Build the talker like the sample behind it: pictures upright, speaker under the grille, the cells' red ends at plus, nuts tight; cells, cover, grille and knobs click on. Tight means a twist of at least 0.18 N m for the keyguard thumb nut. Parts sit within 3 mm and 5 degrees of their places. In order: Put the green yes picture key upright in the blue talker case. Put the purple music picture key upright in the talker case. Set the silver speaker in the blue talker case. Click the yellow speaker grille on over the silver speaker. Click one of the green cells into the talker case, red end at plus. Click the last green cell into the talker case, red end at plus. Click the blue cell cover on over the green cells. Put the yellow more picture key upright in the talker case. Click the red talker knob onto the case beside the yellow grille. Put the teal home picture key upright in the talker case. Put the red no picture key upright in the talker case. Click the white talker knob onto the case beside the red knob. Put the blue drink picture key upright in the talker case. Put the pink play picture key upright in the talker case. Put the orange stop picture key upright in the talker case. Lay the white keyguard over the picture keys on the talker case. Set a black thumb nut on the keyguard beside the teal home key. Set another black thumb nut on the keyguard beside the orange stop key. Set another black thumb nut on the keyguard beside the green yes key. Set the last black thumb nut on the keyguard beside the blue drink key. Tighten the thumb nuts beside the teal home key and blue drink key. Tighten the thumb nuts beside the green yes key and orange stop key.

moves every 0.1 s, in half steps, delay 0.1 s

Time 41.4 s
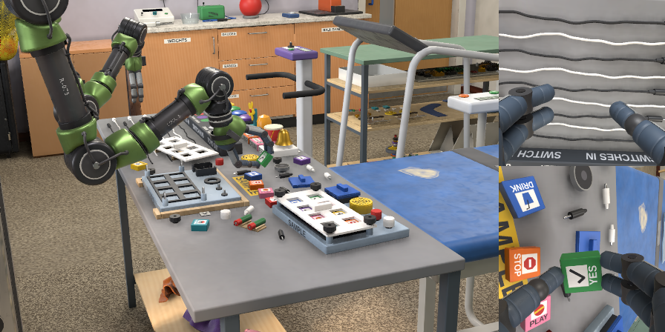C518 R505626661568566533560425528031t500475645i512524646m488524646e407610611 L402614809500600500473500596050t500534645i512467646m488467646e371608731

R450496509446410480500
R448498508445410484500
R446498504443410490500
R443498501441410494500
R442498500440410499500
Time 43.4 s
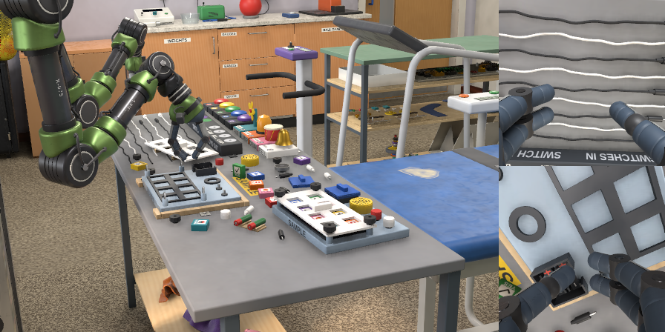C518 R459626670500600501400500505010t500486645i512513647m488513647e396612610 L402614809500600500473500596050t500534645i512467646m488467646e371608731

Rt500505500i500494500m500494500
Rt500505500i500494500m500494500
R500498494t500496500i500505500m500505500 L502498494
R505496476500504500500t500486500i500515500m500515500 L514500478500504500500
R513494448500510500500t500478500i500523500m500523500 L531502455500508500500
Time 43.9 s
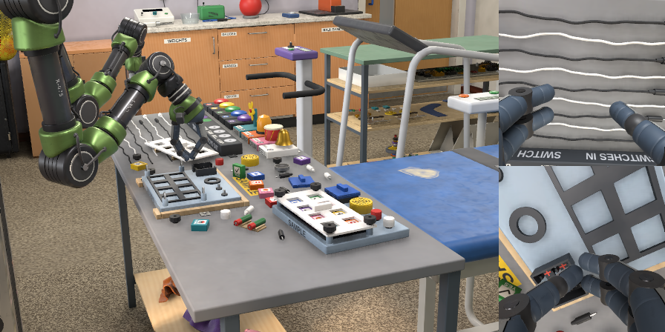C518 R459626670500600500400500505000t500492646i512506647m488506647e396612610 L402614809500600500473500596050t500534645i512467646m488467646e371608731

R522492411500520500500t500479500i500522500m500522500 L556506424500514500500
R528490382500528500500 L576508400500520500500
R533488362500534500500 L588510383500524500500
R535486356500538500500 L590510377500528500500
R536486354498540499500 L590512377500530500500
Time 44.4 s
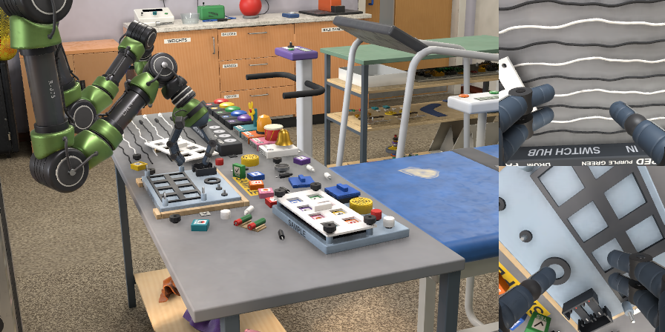C518 R463624650500600501402499521048t500467646i512532647m488532647e391612603 L415616792500600500484500599050t500534645i512467646m488467646e370610722

R536486354498544499500 L590512377498532499500
R538486353498544499500 L592514379498532499500
R538486353498546499500 L593512377498532499500
R538484353497546500500 L595512376498534499500
R538486353497548500500 L593512377498534499500
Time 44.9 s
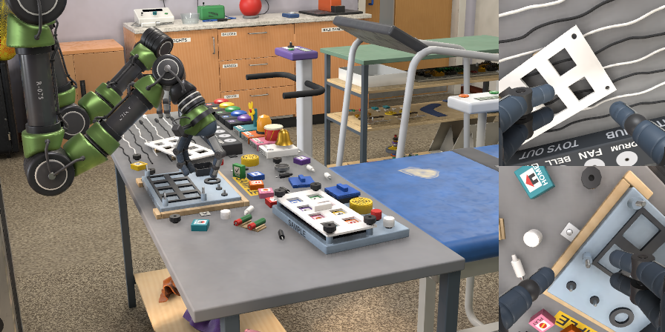C518 R470621621500600502412499548050t500466646i512533647m488533647e387612601 L432619767500600501505499600050t500534645i512467646m488467646e369611714

R538486353497546500500 L593512377498534499500
R536486351497546500500 L593512377498534499500
R535484353497544500500 L593512377498534499500
R538484353497544500500 L593512377498534499500
R536486354498542499500 L595512378498534499500
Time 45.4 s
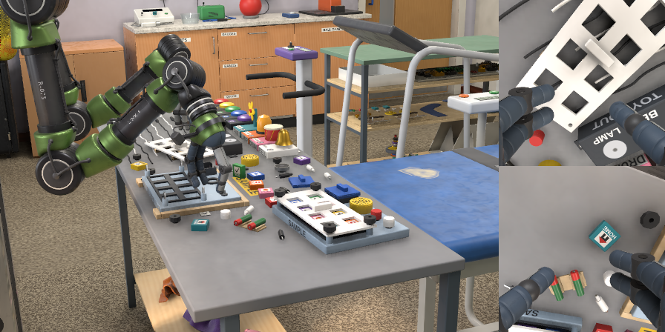C518 R478618585500600501437499577050t500466646i512533647m488533647e396612602 L454622736500600501533499594050t500534645i512467646m488467646e375610710

R537486357497540497500 L595512378498534499500
R532486372496534499500 L595512378498532499500
R529486390497526500500 L593512377497530500500
R522490416497518500500 L593512380498530499500
R514492441498512499500 L591510383498528499500
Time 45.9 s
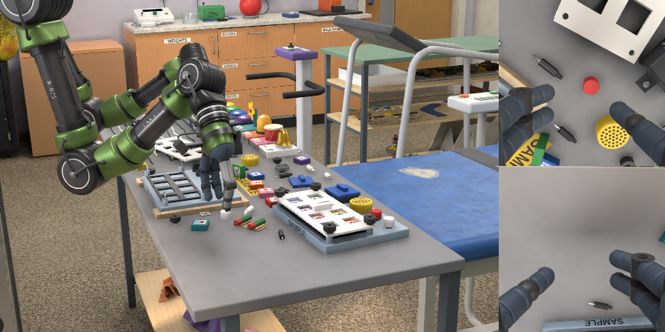C518 R484616555500600501461499592050t500466646i512533647m488533647e411609595 L474625709499600501555500583050t500534645i512467646m488467646e388607704

R506494466498508499500 L582508393498524499500
L567508410498518499500
L545516441
R497498503 L525522468497506497500
L508520491
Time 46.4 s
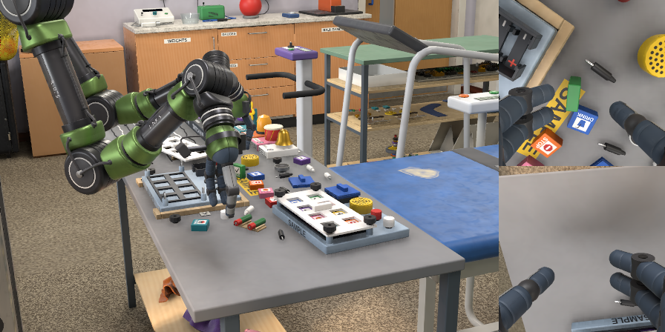C518 R486615547500600500466500594050t500466646i512533647m488533647e415608592 L491628686499600501568500573050t500534645i512467646m488467646e400600695

L501510498
hold
hold
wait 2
L497498503
R497498503 L499498504
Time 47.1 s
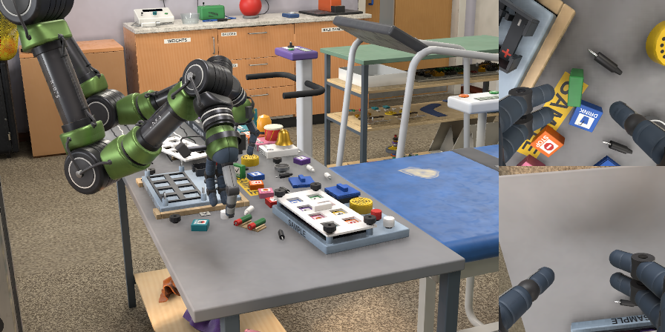C518 R486615547500600500466500594050t500466646i512533647m488533647e415608592 L492630684500600500569500572050t500534645i512467646m488467646e401600695

hold
L497498503
hold
hold
hold
L497506503
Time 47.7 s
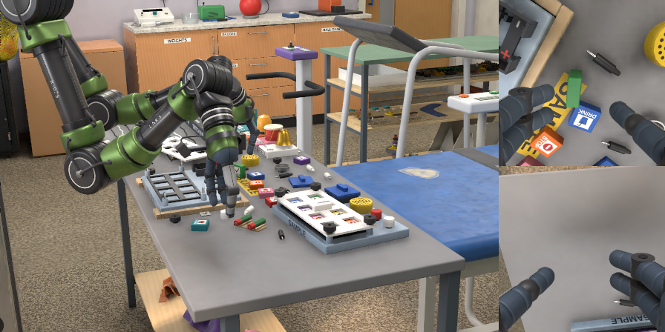C518 R486615547500600500466500594050t500466646i512533647m488533647e415608592 L492630685500600500569500572050t500534645i512467646m488467646e400600695

L496514505
L496524505
L498530506
L500530506
L502524507
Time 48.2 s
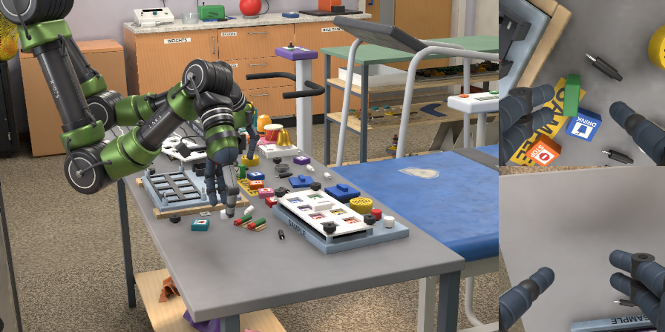C518 R486615547500600500466500594050t500466646i512533647m488533647e415608592 L492635685500600500569500572050t500534645i512467646m488467646e399601696

L505516510
L506508511
L509502514
L509498514
L509498514
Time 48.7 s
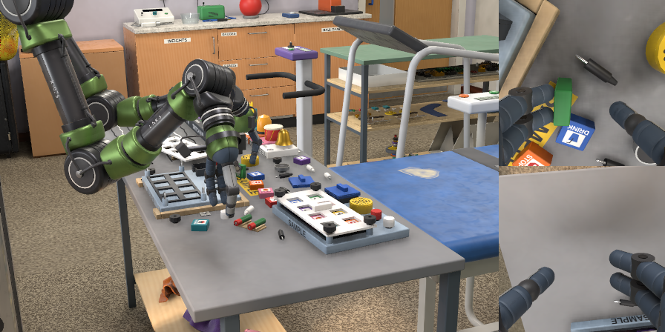C518 R486615547500600500466500594050t500466646i512533647m488533647e415608592 L494638687500600500569500572050t500534645i512467646m488467646e400601696

L508498512
L506498511
L503496508
L500492503
L494490498
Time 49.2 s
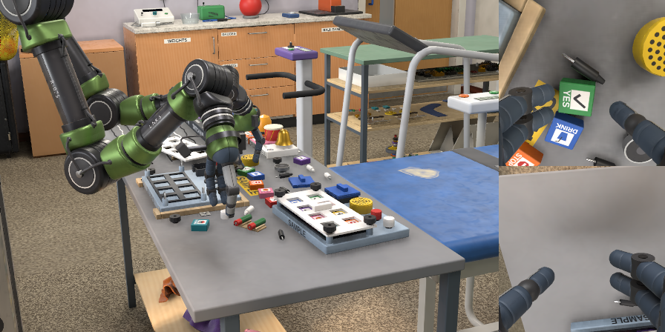C518 R486615547500600500466500594050t500466646i512533647m488533647e415608592 L496638689500600500569500572050t500534645i512467646m488467646e401600697

L491488492
L488490492
hold
L494496498
hold
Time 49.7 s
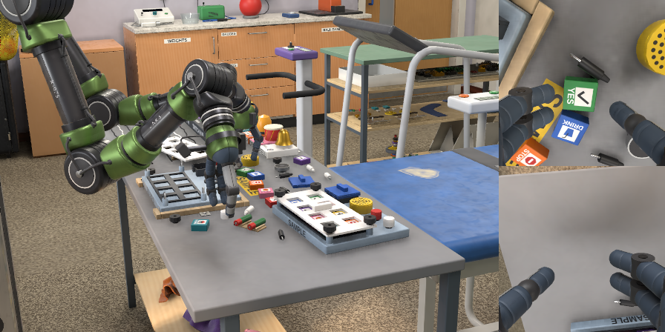C518 R486615547500600500466500594050t500466646i512533647m488533647e415608592 L495636688500600500569500572050t500534645i512467646m488467646e401600697

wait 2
L497506500
L498512499
L498518499500502500500
L498520499
L497522500
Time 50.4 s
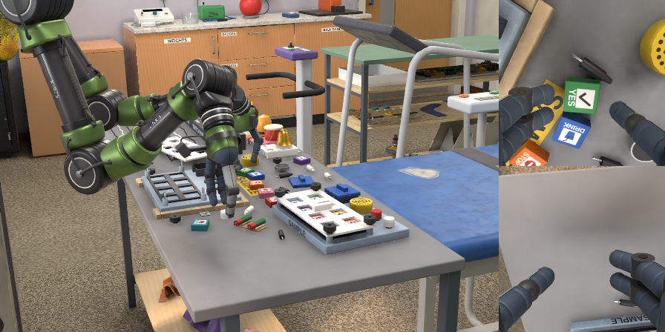C518 R486615547500600500466500594050t500466646i512533647m488533647e415608592 L495638688500600500570500572050t500534645i512467646m488467646e400601696

L497520500
L497516500
L497510500
hold
hold
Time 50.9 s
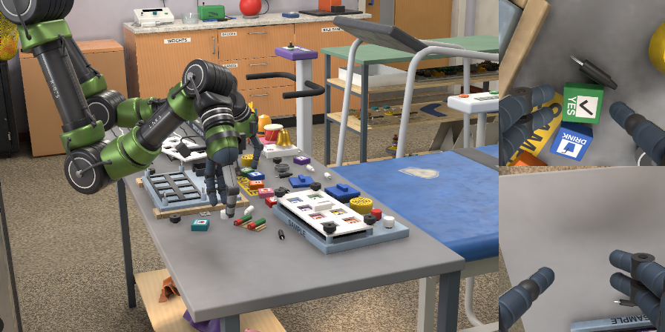C518 R486615547500600500466500594050t500466646i512533647m488533647e415608592 L495642688500600500570500572050t500534645i512467646m488467646e400601697

hold
L499500502t500496500i500504500m500504500
Li500505500m500505500
L499500502t500495500
Lt500496500i500505500m500505500
Lt500496500i500505500m500505500
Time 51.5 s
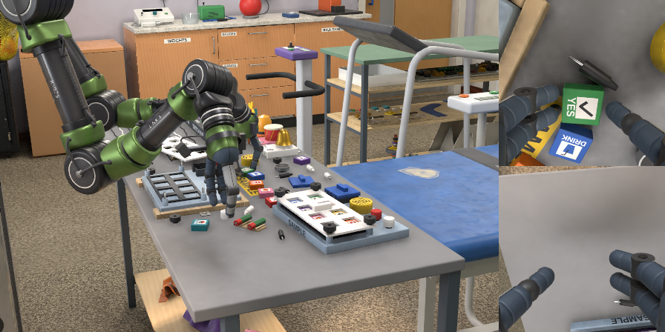C518 R486615547500600500466500594050t500466646i512533647m488533647e415608592 L495642688500600500570500572041t500530645i512472646m488471646e400601697

Lt500496500i500505500
Lt500496500i500505500m500504500
L496494502t500499500i500505500m500504500
L496472502i500501500m500501500
L493444499500502500500t500496499i500502499m500502499
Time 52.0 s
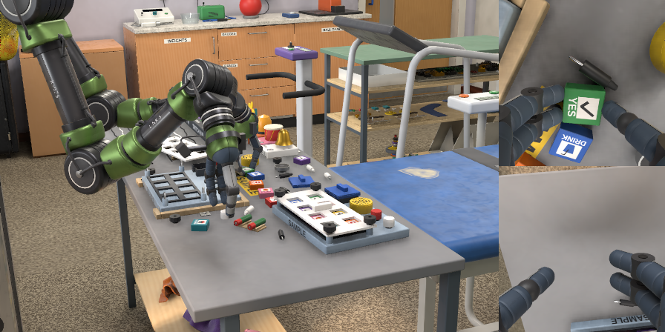C518 R486615547500600500466500594050t500466646i512533647m488533647e415608592 L494642688500600500570500572034t500527645i512477647m488476647e400601697

L468416488500512500500t500492498i500504499m500504499
L436406473500524500500t500490497i500506498m500505498
L396430458500536500500m500506499
R496496502 L370462448500542500500t500492498i500507498
L353488441502544501500
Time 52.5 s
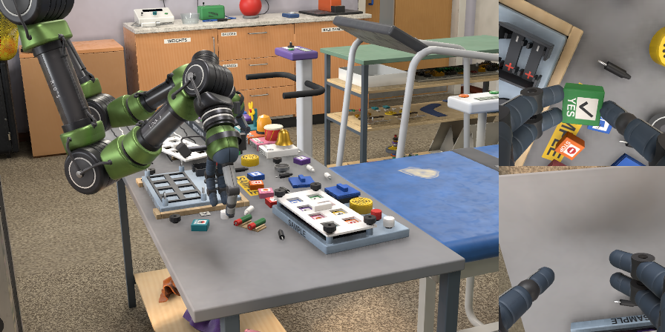C518 R486615547500600500466500594050t500466646i512533647m488533647e415608592 L483626683501600500580500560032t500525645i512476647m488476646e395603696

L351498440502542501500i500508498m500507498
L364504446500538503500
L385512453499530502500
L421524469499520502500
L455534482499512502500
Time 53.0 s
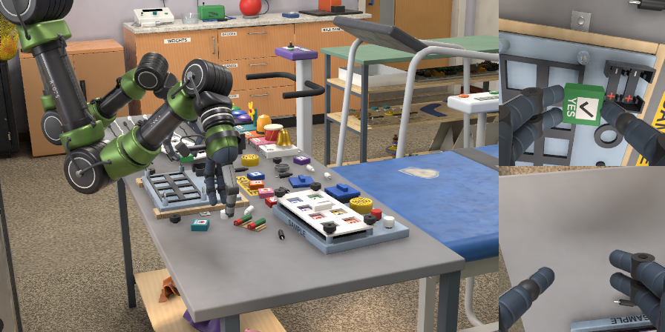C518 R486615548500600500466500594050t500466646i512533647m488533647e415608592 L455626672501600501593499537032t500525645i512477647m488476646e371611701

L481526494
L493514499
hold
hold
hold
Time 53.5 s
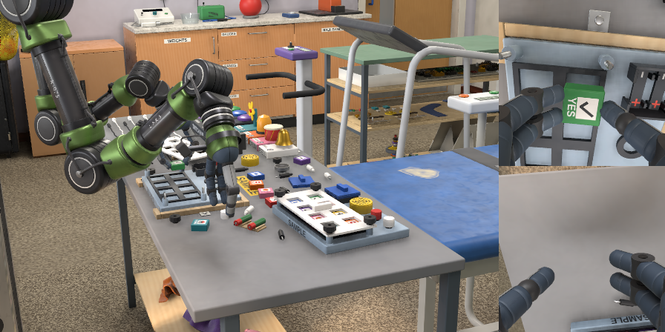C518 R486615548500600500466500594050t500466646i512533647m488533647e415608592 L450631670500600500595500532032t500525645i512477647m488476646e365612703

L496504502
L496510505500498500500
L496514505
L496516505
L496516502
L496516502
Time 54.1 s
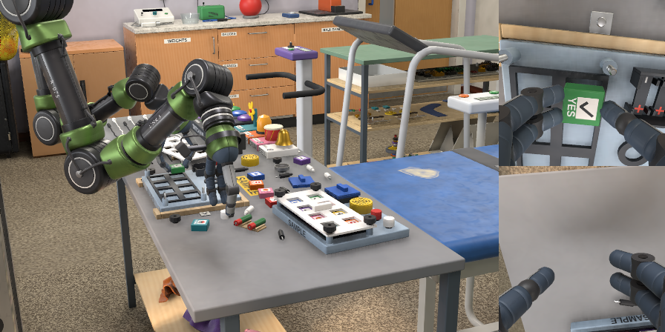C518 R486615548500600500466500594050t500466646i512533647m488533647e415608592 L449633671500600500595500533032t500525645i512477647m488476646e364612704

L497512500
L499510502
L499508502
L499506502
L497504500
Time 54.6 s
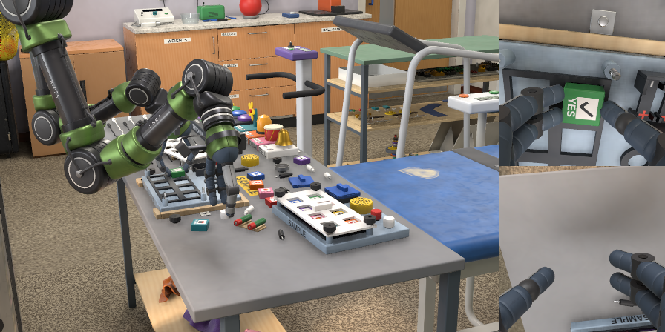C518 R486615548500600500466500594050t500466646i512533647m488533647e415608592 L449636671500600500595500533032t500525645i512477647m488476646e363612705

hold
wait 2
L499498502t500494499i500506499m500505499
L499496502t500498500i500502500m500502500
Lt500501500i500499500m500499500
L499490502t500502500i500498500m500498500
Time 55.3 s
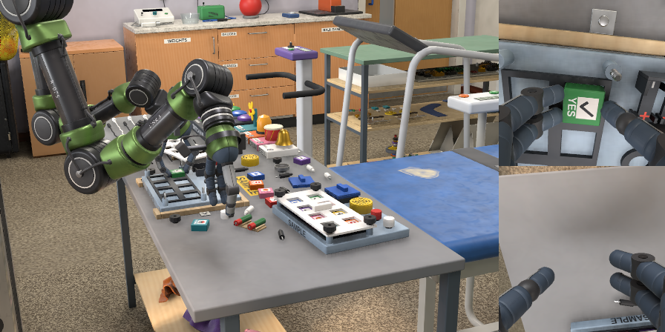C518 R486615548500600500466500594050t500466646i512533647m488533647e415608592 L449636671500600500595500533033t500526645i512476647m488476647e363612705

L499470502t500503500i500497500m500497500
L508448507500498500500
L547442525500494500500t500501500i500497500m500498500
L590452546500490500500m500498500
L622472564500488500500
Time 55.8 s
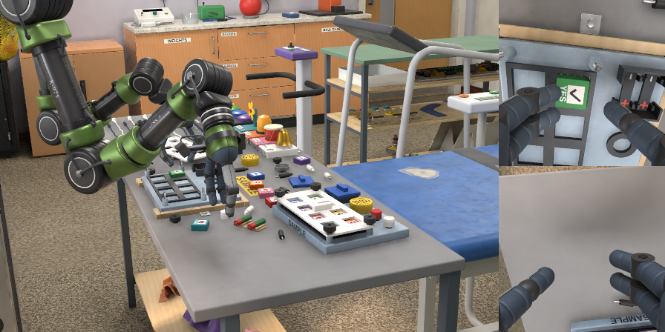C518 R486615548500600500466500594050t500466646i512533647m488533647e415608592 L454628673500600500594500535039t500529645i512473647m488473647e367611703

L637486571501486498500t500501500
L641496575501486498500
L643498576500484497500
L641498575500484497500
L643498573500484497500
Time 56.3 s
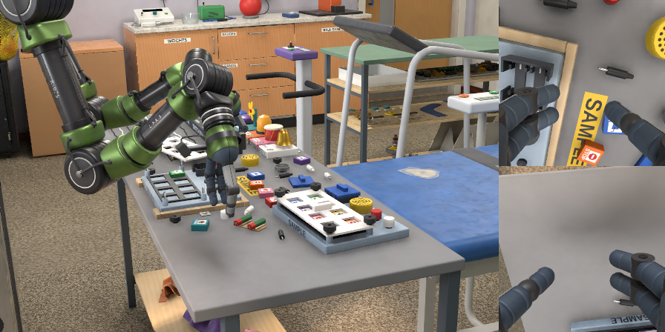C518 R486615548500600500466500594050t500466646i512533647m488533647e415608592 L485626688499600500590501545041t500530645i512472647m488472647e390605699

L643498573501484498500
L643498573501484498500
L641498575501484498500
L637500571500486497500
L622510564500488497500
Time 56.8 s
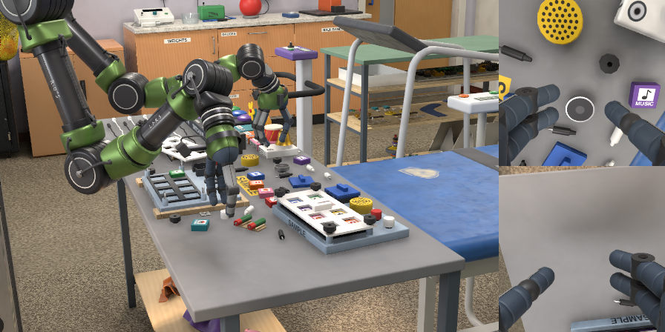C518 R486615548500600500466500594050t500466646i512533647m488533647e415608592 L518626703498600500583501555041t500530645i512472647m488472647e417590701

L599522551500490497500
L562534532
L529538515
L507530504
hold
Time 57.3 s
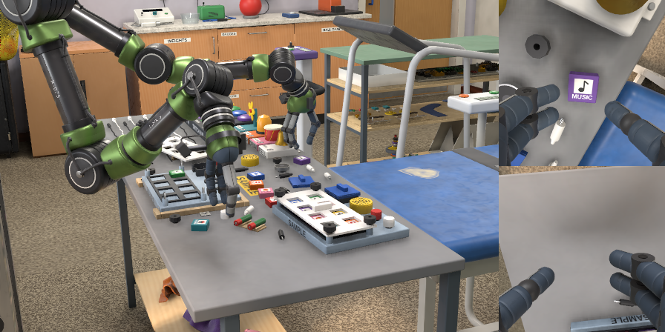C518 R486615548500600500466500594050t500466646i512533647m488533647e415608592 L535632711499600500580501560041t500530645i512472647m488472647e435571704

L496504499
hold
hold
hold
hold
L496508502t500504500i500495500m500495500
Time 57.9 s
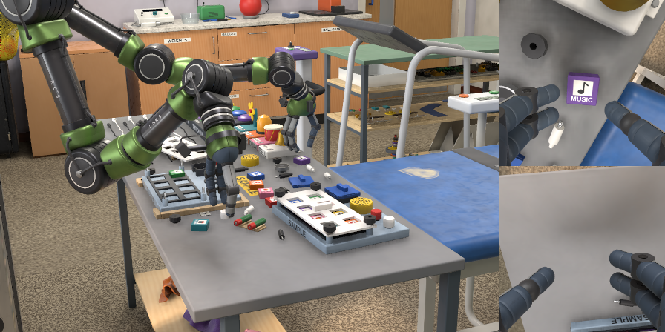C518 R486615548500600500466500594050t500466646i512533647m488533647e415608592 L535633711500600500580500560041t500530645i512472647m488472647e435571704

L497518503
L497526503501498498500m500496500
L497528503t500502500
L496530502
L497528500
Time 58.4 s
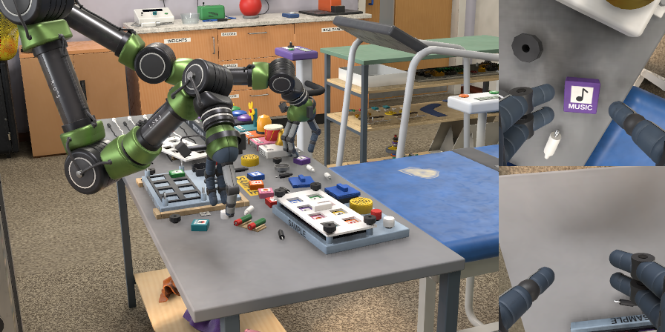C518 R486615548500600500466500594050t500466646i512533647m488533647e415608592 L535638711500600501580500560049t500534645i512467647m488467647e435570704

L497522500
L497514500
L496506502
hold
hold
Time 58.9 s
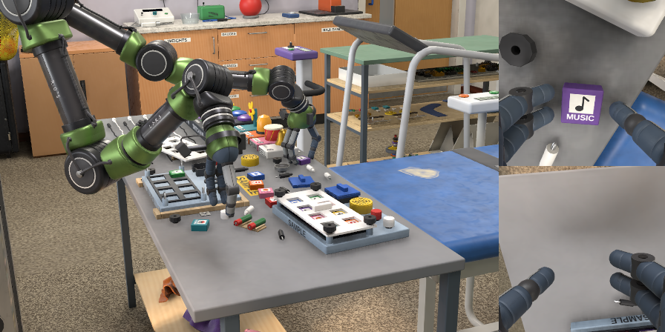C518 R486615548500600500466500594050t500466646i512533647m488533647e415608592 L535642711500600501580500560050t500534645i512467647m488467647e436569704

hold
L497498500
hold
Lt500495500i500506500m500505500
L496498502
L496500502i500506500m500505500
Lt500495500i500506500m500505500
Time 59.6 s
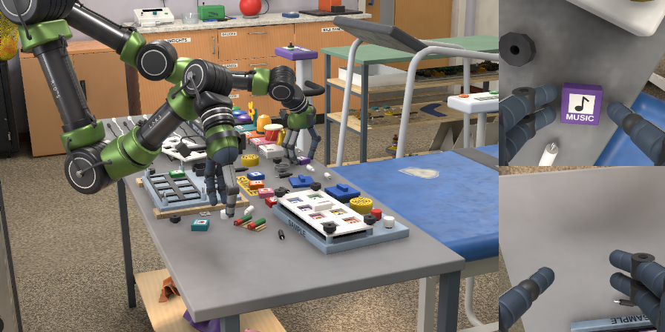C518 R486615548500600500466500594050t500466646i512533647m488533647e415608592 L535643711500600501580500560043t500531645i512471647m488470647e436569704

Lt500495500i500506500m500505500
Li500506500m500505500
Lt500499500i500503500m500505500
Lt500499500i500502499m500501500
L496484502t500495499i500504499m500503499
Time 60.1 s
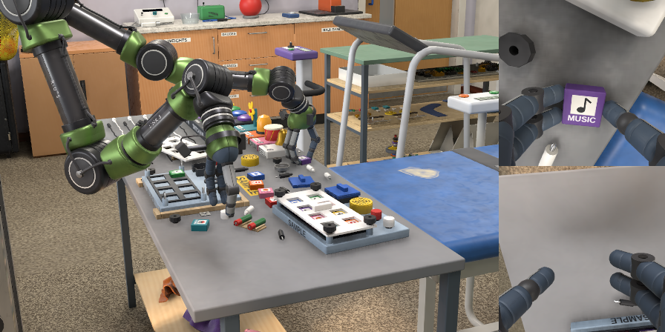C518 R486615548500600500466500594050t500466646i512533647m488533647e415608592 L535643711500600501580499560034t500527646i512477647m488476647e436568704

L494458500500498500500t500491498i500506498m500505498
L488432495498478499500t500490497i500507498m500506498
L474414488497446497500i500508497m500507498
L456420475494416498500i500508498
L438442462490400496500
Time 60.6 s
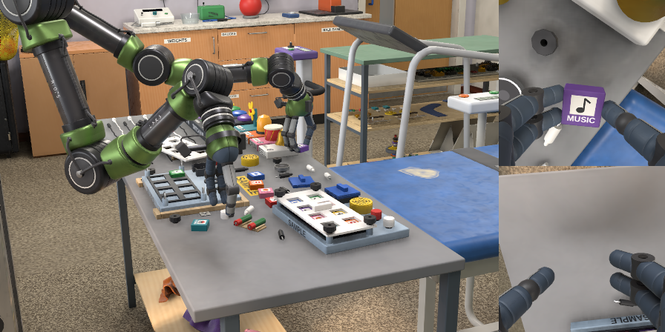C518 R486615548500600500466500594050t500466646i512533647m488533647e415608592 L533631710501600499567500574031t500525645i512477647m488476647e434572703

L427468456487394494500
L428488458484394488500
L439496460479396482500
L452502461473400474500
L467502458466404466500
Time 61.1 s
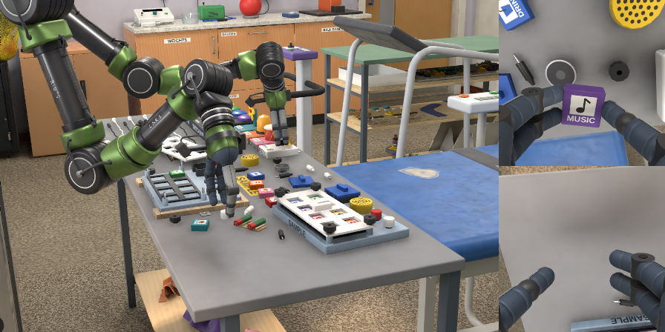C518 R486615548500600500466500594050t500466646i512533647m488533647e415608592 L519626701514599491495510599031t500525645i512477647m488476647e428579699

L479504458462408462500
L486502458459410459500
L489502461456410459500
L486502464454410465500
L479502466450410470500
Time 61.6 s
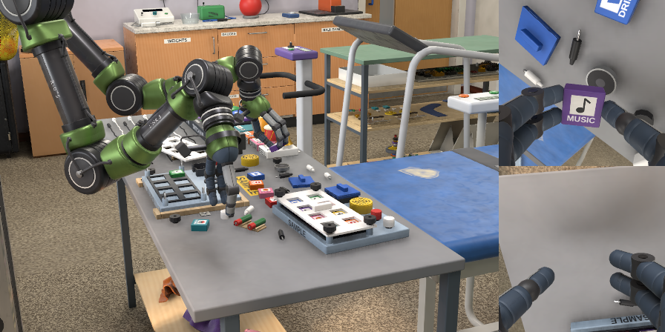C518 R486615548500600500466500594050t500466646i512533647m488533647e415608592 L516626691551585485442547566031t500525645i512477647m488476647e416591699

L469500468447410478500
L458500469446408485500
L448498471446408495500
L440498472444408504500
L433498471444410513500
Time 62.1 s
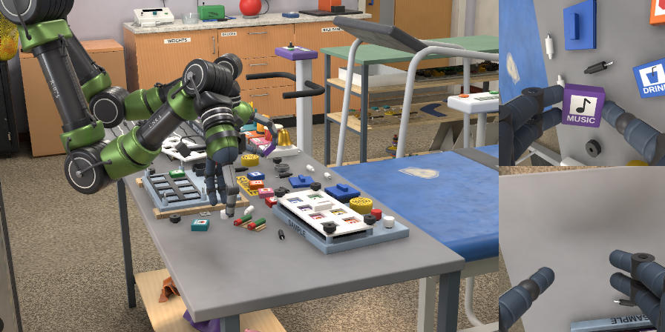C518 R486615548500600500466500594050t500466646i512533647m488533647e415608592 L508626684568574497426567493031t500525645i512477647m488476647e403599700

L423498470445410521500
L414498468447412531500
L403496466450414539500
L394496464454414547500
L385496461460416553500
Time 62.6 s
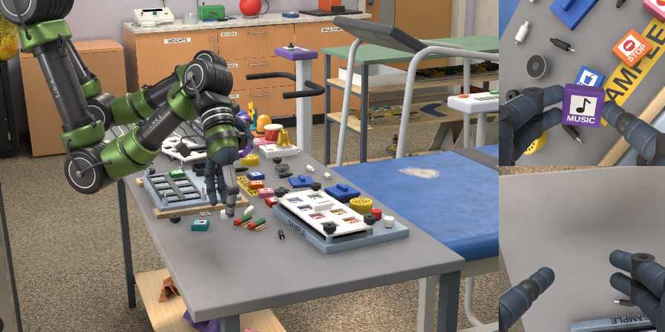C518 R486615548500600500466500594050t500466646i512533647m488533647e415608592 L490626678548587507445536425031t500525645i512477647m488476647e395604701

L379498456464416556500
L373498448470414556500
L372498437477414548500
L371498426483420535500
L378502421489432519500
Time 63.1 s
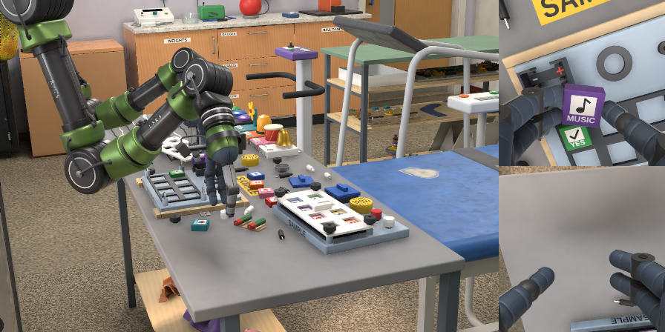C518 R486615548500600500466500594050t500466646i512533647m488533647e415608592 L462626667507600503497503400031t500525645i512477647m488476647e385607701

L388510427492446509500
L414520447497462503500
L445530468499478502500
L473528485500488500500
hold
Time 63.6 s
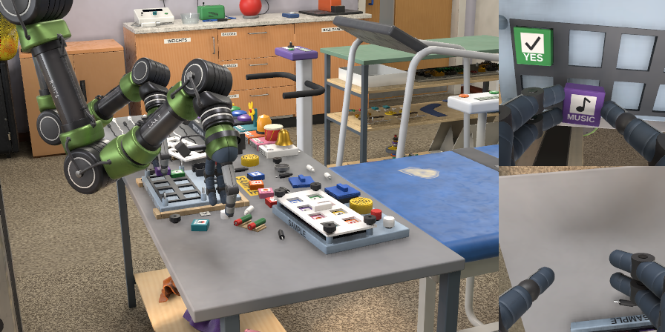C518 R486615548500600500466500594050t500466646i512533647m488533647e415608592 L442630654500600500530500405031t500525645i512477647m488476647e367611703

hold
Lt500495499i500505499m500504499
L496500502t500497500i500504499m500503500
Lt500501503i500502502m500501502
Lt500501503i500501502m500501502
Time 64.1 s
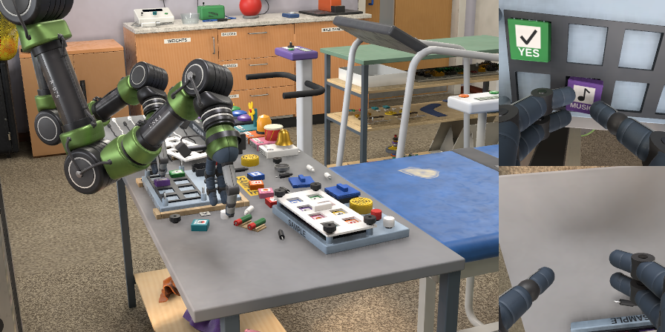C518 R486615548500600500466500594050t500466646i512533647m488533647e415608592 L441631654500600500532500405014t500516643i512486645m488484645e365612704

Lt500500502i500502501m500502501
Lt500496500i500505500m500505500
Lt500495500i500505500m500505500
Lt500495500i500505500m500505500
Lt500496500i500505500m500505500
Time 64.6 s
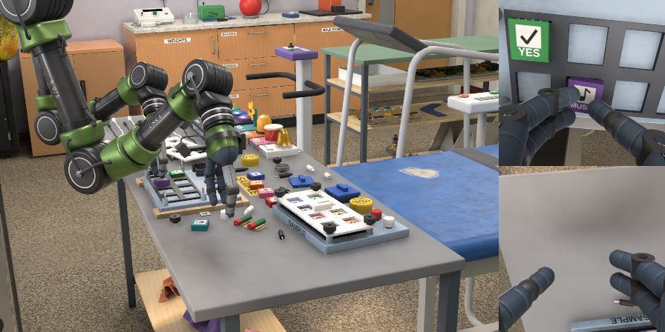C518 R486615548500600500466500594050t500466646i512533647m488533647e415608592 L441631654500600500532500405008t500514645i512490647m488487647e365612704

Lt500495500i500505500m500505500
Lt500505500i500492500m500495500
Lt500515500i500483500m500485500
L498500499t500522500i500476500m500478500
hold
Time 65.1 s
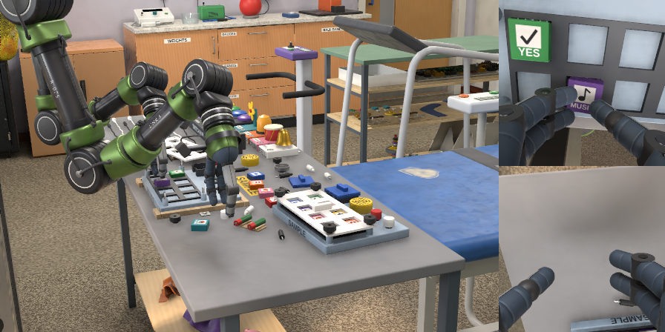C518 R486615548500600500466500594050t500466646i512533647m488533647e415608592 L441631654500600500532500405012t500516645i512487647m488487647e365612704

L500502497
hold
L498502499m500498500
L498502499
L498504499
